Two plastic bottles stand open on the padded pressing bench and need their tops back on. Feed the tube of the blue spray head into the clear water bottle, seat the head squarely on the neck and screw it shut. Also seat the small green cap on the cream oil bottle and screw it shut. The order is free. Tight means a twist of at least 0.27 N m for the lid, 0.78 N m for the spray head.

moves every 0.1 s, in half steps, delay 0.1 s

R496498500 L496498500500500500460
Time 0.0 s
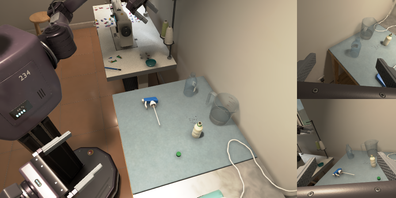C550 R460616303564508576574518436110e355656251 L504625489577551461455500411110e393614476

L497502494496498504460
L498510482489492511460
L498522464479484524460
L498536445467476539460e502496500
L500550434458468546470e498486502
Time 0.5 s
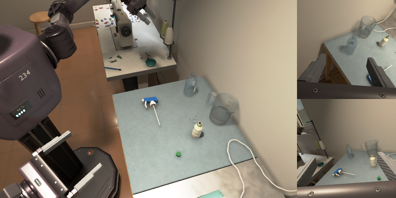C550 R459616304564508576574518436110e355656251 L504629484573557461464483408067e393615475

L498564427458464550500e502490502
L496572427460462550500e510504503
L498578429464460548500e512500503
L498582431466460546500e517500506
L498582433469460545500e525508507
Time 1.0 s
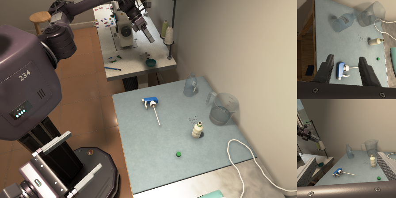C550 R459616303564508576574518436110e355656251 L505649464556573460515444418044e394614476

L498580433473458545500
L498580431475456545500
L498580431479454546500
L498580433481452546500e555510508
L498580433483450546500e562514505
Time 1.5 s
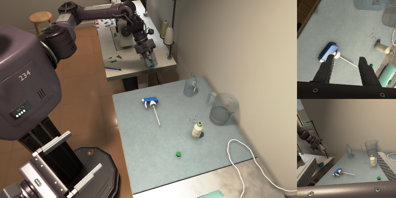C550 R459616303564508576574518436110e355656251 L505673445537584461568447450044e403616478

L498580433485450545500
L497580435487450545500
L495580435491448545500
L497574439493450541500e581496493
R496500498 L498568447496454536500e580492489
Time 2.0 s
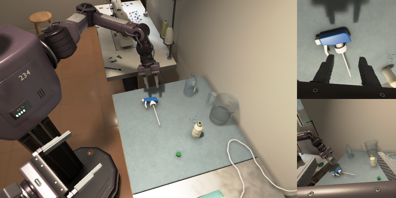C550 R460616304564508576574518435110e355656251 L505696427517592464598481497044e423617478

L498552464497466528500e570484488
L496534479498478518500e545480491
L495518491499488508500e529488493
hold
L498496500500500500500
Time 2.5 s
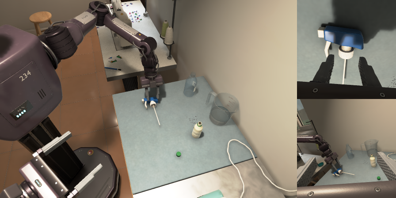C550 R460616303564508576574518436110e355656251 L505707420507593465598500521044e438613476

hold
L498498498
hold
L498500498
L498508496
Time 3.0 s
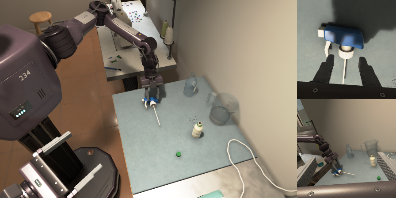C550 R460616303564508576574518436110e355656251 L505707420507593465598500521044e438613476

L499518492
L499530488500498498500e527484493
L500536486e533480490
L500536484e540486486
L502530486e536490486
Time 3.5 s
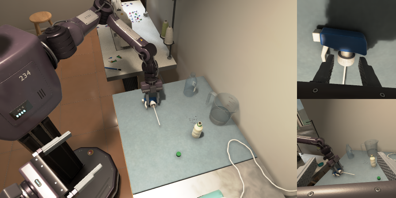C550 R460616303564508576574518436110e355656251 L505715417508593465598500522044e444610474

L499520492e525494491
L496510496
L496504496500500500500
R496498500
L498498500
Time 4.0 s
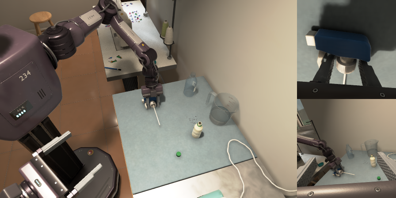C550 R459616303564508576574518436110e355656251 L506719415508593465598500522044e449609472

L498498500500500500492
hold
hold
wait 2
L498498500500500500492
hold
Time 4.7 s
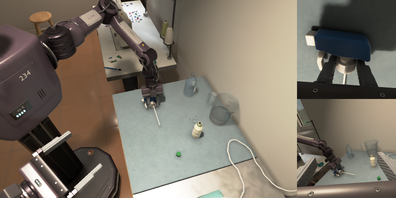C550 R460616303564508576574518436110e355656251 L506719415508593465598500522036e449609472

L498498500500500500492
hold
L496498500500500498492
hold
L496498500500500500500
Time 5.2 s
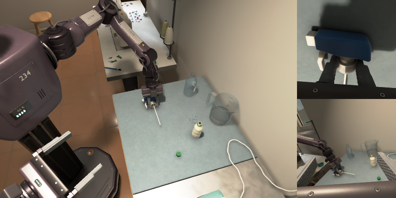C550 R460616303564508576574518436110e355656251 L506719415508593465598500522032e449609472

hold
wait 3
L496496500
hold
hold
L498494498
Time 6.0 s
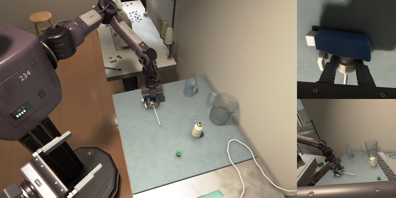C550 R460616303564508576574518436110e355656251 L505719415508593465598500522032e449609472

L498486500
L498476504502502498500
L507458509505506491500
L518440514508512481500
L534426520516520470500
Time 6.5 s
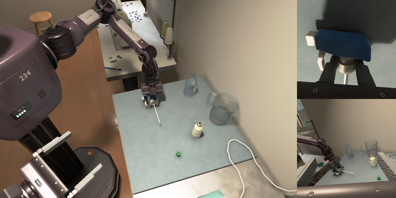C550 R460616303564508576574518436110e355656251 L506714416510594467598496520032e445609474

L546418523523528460500
L556414525529534455500
L561412527534534454500
L561412527538534454500e479502504
L561410527542532454500e483504504
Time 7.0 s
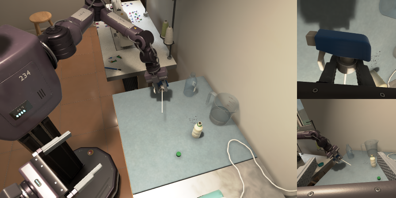C550 R459616303564508576574518436110e355656251 L520691423538591481591459488032e435608477

L561408527545530457500e494500499
L559410527549530461500e502496500
L559410529553526464500e508496499
L557408527554524464500e506500499
L557408527556522468500
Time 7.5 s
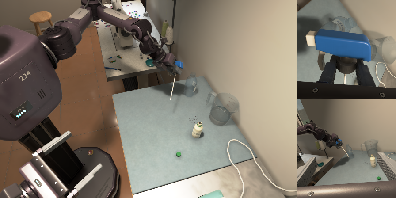C550 R460616303564508576574518436110e355657251 L538667431568573502560445442032e433608478

L559408529560518471500
L559418531562516471500
L561424529562512473500
L554446524557508478500
L540468519550506482500
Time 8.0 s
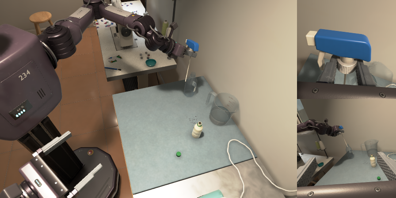C550 R460616303564508576574518436110e355656251 L555643439587543523536475410032e436606477

L521486512538504486500
L505498507523502493500
L498500502511500495500
hold
hold
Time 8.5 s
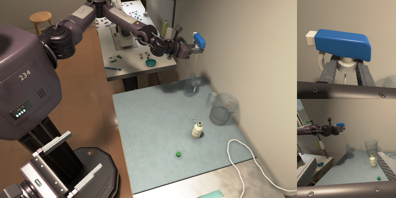C550 R460616303564508576574518436110e355656251 L562640442592526531532500405032e439603476

hold
L498504500
L500514500e506508497
L500534500
L500552500
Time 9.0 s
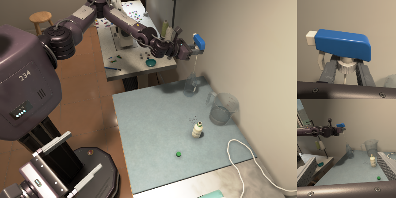C550 R459617303564508576574518436110e355656251 L562643442592525531532500405032e440604476

L500568500
L498580500500500502500
L498582500500500504500
L498582500499500508500
L498578500496500514500
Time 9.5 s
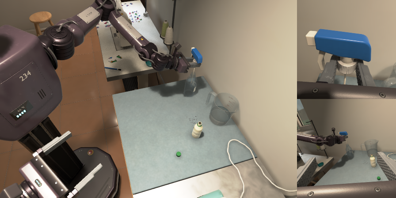C550 R460616303564508576574518435110e355656251 L563664442591528531532500405032e447605473

L498568500494500517500
L496546500494500515500
L496524500495500511500
L496508500
L496500500500500502500
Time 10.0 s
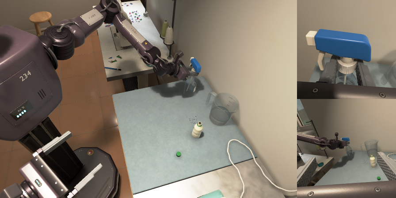C550 R460616303564508576574518436110e355656251 L563678442587540529532500405032e452607470

hold
hold
L500500498
L502502498
L500504500
L496502500500500498500
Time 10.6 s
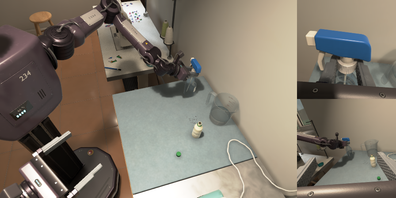C550 R460616303564508576574518436110e355656251 L563679442586541529532500405032e453607470

L492500497503500492500
L490498497506500485500
L492498497506500481500
L496500500506500481500
L498504500505500489500
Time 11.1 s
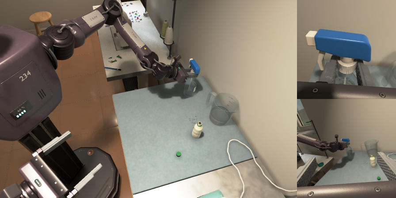C550 R459616303564508576574518436110e355656251 L562679442590531530532500405032e455609469

L498508500
L498510500500500498500
L498508500
L498504500
hold
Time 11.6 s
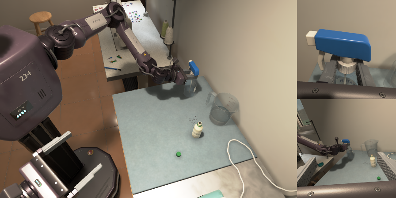C550 R460616303564508576574518436110e355656251 L563682442592526531532500405032e458611467

hold
hold
L498500500500500500511
hold
hold
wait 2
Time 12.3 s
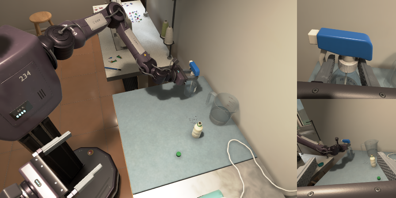C550 R460616303564508576574518436110e355656251 L563682442592526531532500405043e458611467

hold
L490494497
L481492494
L467492490500502500500
L453492489500506502500
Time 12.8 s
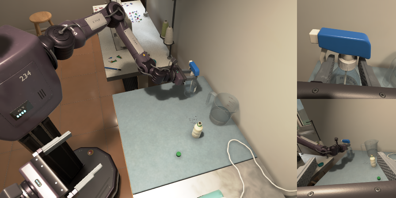C550 R460616303564508576574518436110e355656251 L560682441592526531532500405043e457611467

L449502492500514504540
L453520503500528504540
L462540514501540506540
L473554523501550508540
L481558524499556508540
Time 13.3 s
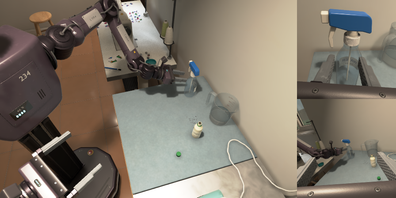C550 R459616303564508576574518436110e355656251 L549688442595530507507502400043e450606471

L490552517499554508540
L497540508499544506536
L502522498500530504500
L503510494500516502500
hold
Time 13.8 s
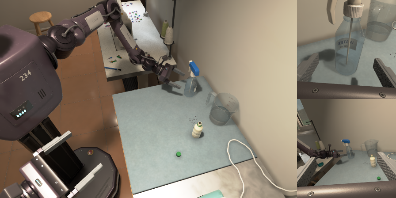C550 R460616303564508576574518436110e355656251 L548699446588536470468500405100e452608471

hold
hold
hold
L509502495
L521506490
L534510486
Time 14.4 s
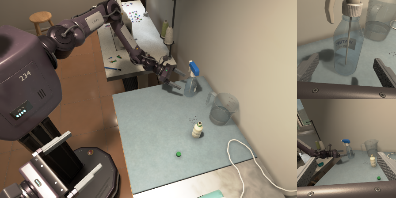C550 R459616303564508576574518436110e355656251 L549700445588536469467500406100e453609470

L542516483
L546516481
L542514485e533524474
L529510489500500500500
L519504492
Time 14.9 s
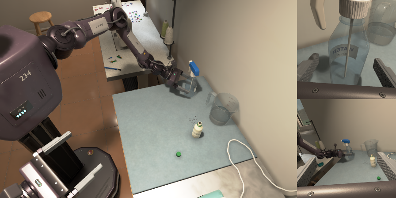C550 R460616303564508576574518436110e355656251 L561705441588536469467500406100e460616465

hold
L498498498
L496498498500500500492
hold
hold
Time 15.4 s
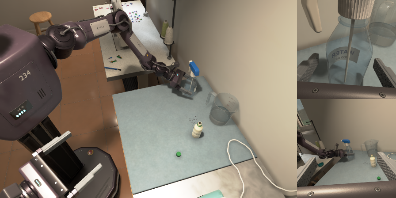C550 R459616303564508576574518436110e355656251 L564706440588536469467500406100e462617463

hold
L498496500500500500492
hold
L496496500500500500492
L496498500
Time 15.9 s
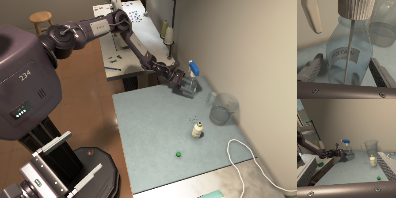C550 R460616303564508576574518436110e355656251 L564705440588536469467500406077e462617463

L498498500500500500492
hold
L498498498500500498492
hold
L496498500500500500492
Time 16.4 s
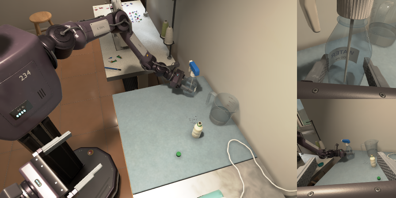C550 R460616303564508576574518436110e355656251 L564705440588535469467500406062e462617463

hold
hold
hold
R500500504494500499460 L496488498500500500492
R503502510488498501460 L493480493
R506504515482498502460 L482474478500502500500
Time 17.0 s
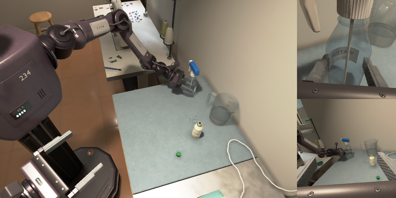C550 R460617304564511576574516435110e355656251 L563704439588536469467500406059e462617463

R510508517475498503500 L468472460
R514512522469496505500 L455478438500504500500
R517514524465494504460 L445488421500506500500
R521520529461492506470e568438470 L439494414500506500500
R520528533459492507500e568422470 L437496414500506498500
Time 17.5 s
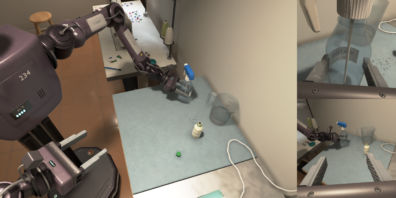C550 R465620311560534573577501436064e368646243 L552700424587536466464500407059e457611467

R521534531457490507500e567418476 L438498412500506500500
R521536531459488507500e570420488 L436498412500508500500
R519538530459486507500e571420498 L436498412500508500500
R519540530459486507500e574420508 L436498412498506500500
R519540530461484510500e574420519 L436498412498506500500
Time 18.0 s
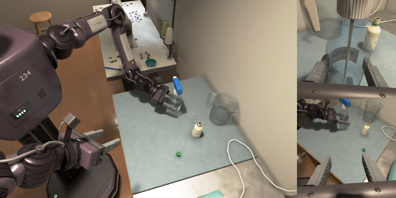C550 R472630319548565559584484449056e386624238 L535700400585536461458500409059e457612467

R519540530462482512500e577418531 L436498410500506498500
R519540530462482512500e572412539 L438498412500506498500
R519540530462482512500e569412550 L438498412500506500500e534532466
R517540528464480514500e567414564 L436496412500506500500
R517538528466478516500e564418576 L436496412500506500500
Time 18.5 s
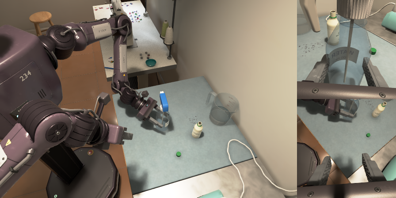C550 R478642328531587538594480471056e407600248 L518700375582536456453500412059e464620460

R517538528466478516500e560418591 L436498412500506500500
R517536528466478516500e555426603 L436498412498506500500
R515534526470480515500e546442608 L436498412498506498500e512568445
R514530522474482515500e536458607 L435498414500508498500e496576449
R510524519478484514500e528468602 L439498420500506500500e487572454
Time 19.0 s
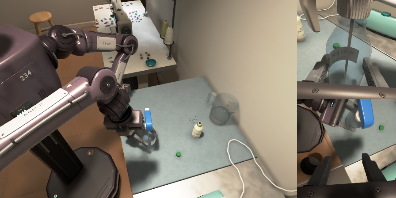C550 R484653336510599513599491496056e422580273 L501700351580536451448500415059e471636445

R508518515483486510500e520476591 L448496430500504500500e478566461
R505512511487490509500e512486572 L462498449500504500500e477550475
R503508506491492505500e508494551 L475498469e481532490
R500504504e505498527 L488498484e488514497
hold
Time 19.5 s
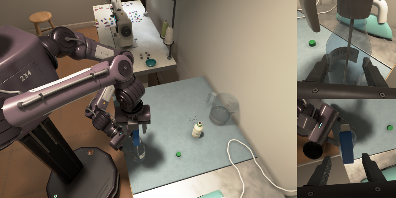C550 R487657339500600500600500508056e427573295 L490700337578536449445500416059e466652437

R496500498500500500500
hold
hold
R496498502
hold
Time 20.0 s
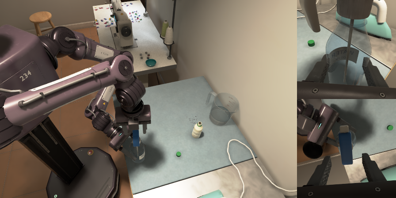C550 R487657339500600500600500508056e427573295 L490700337578536448445500417059e465652437

R494498499
R492496499
hold
hold
hold
R498514500e503504508
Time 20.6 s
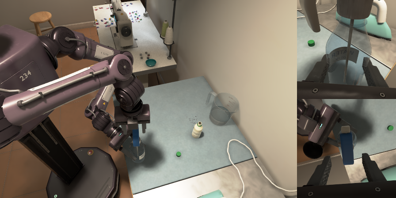C550 R487657339500600500600500508056e427573295 L490700337578536448445500417059e465652437

R500532500e505506511
R498544498e511516509
R498548498
R498540500500502500500
R496526500
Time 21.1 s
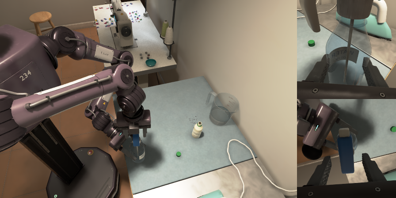C550 R487666339500600500600500508056e429576296 L490700337578536448445500417059e465652437

R496510500
hold
R496498498
R496498498500500500460
R496498500500500500460
R496498500500500500460
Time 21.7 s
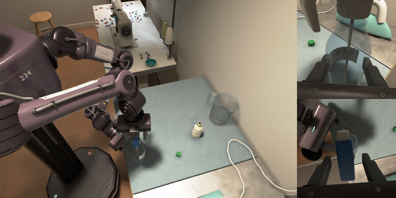C550 R487670339500600500600500507056e429578296 L490700337578536448445500417059e465652437

R496498500500500500460
R498498500500500500463
hold
hold
L496498500500500498500
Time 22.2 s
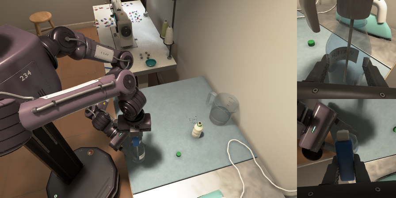C550 R487670339499600499600501507023e430578296 L490700337578536448445500417059e465652437

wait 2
R496502498500510500500
R496506498500528498500
R498504498500560498500 L498496500
R498504498500588500500e506518499
R496504498500600500500
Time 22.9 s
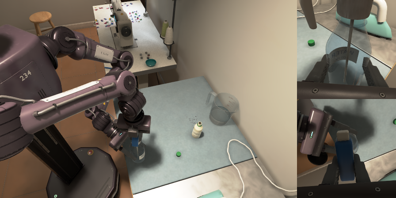C550 R487670339499600500599501483023e430580295 L490700337578536448445500417059e465652437

R496502500498602498500e504508502
R496504500498602498500e502502504
R496504500498604498500e502504504
R496504498498604500500e501502506
R498504498498602500500e502504504
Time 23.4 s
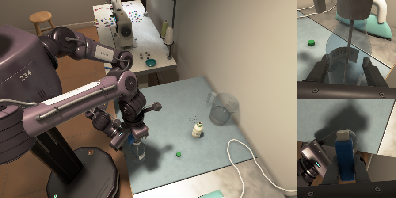C550 R487670339499600500542500409023e430581294 L490700337578536448445500417059e465653437

R498504498498602498500e504506504
R496504498498604498500e502504502
R496504498498604498500e502506502
R496504498498604500500e502506504
R496504498498602500500e501500506
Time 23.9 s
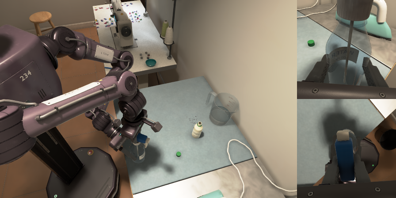C550 R487670339499600500449500414023e430581294 L490700337578536448445500417059e465652437

R496504498498602500500e504506504
R496504498498604500500e504508504
R496504498498604500500e501502506
R496504498498602500500e501502506
R496504498498602500500e503506506
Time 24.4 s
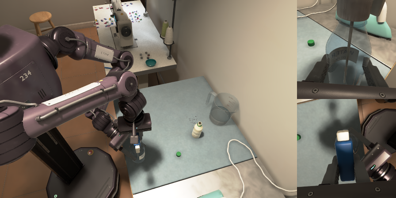C550 R487671339499600500400499494023e430581294 L490700337578536448445500417059e465652437

R496504498498604500500e503506506
R496504498498604500500e502504504
R496504498498602500500e502504504
R494504497498600500500e502504504
R494504497498582500500e502504504
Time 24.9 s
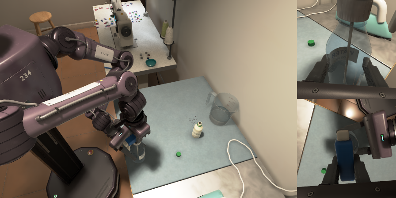C550 R487671339500600500439500579023e430581294 L490700337578536448445500417059e465652437

R496504498500558500500
R496502500500534500500
hold
R496502500500510500500
hold
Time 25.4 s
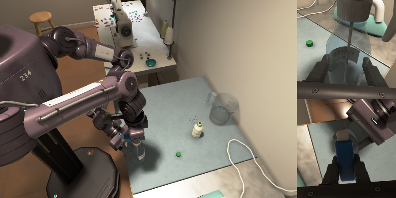C550 R487671339500600500477500597023e431582294 L490700337576536446442500418059e466651438

hold
R496504498500506500525
hold
hold
hold
